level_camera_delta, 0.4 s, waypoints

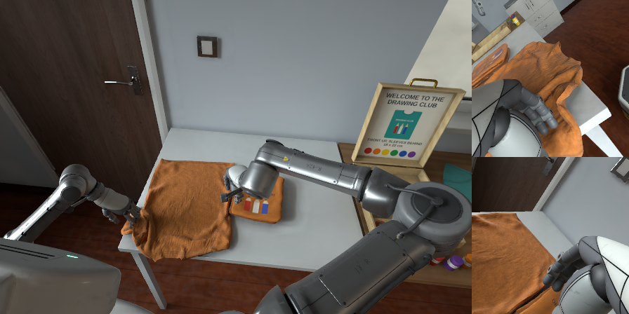R 17 671 524, -3 100 8, -33 -9 94, 41, tips 14 22 134, 25 79 136, 6 80 135, -11 80 131. L -374 840 512, -1 100 0, -100 -1 10, 41, tips 14 -22 134, 24 -79 135, 7 -79 135, -11 -80 131. Base. Camera 863, 3 70 72, 100 -4 0

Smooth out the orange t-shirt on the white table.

R500500500t500500500r500500500 L495504500500500500501t500500500i500500500m500499500r500500500 B500500500
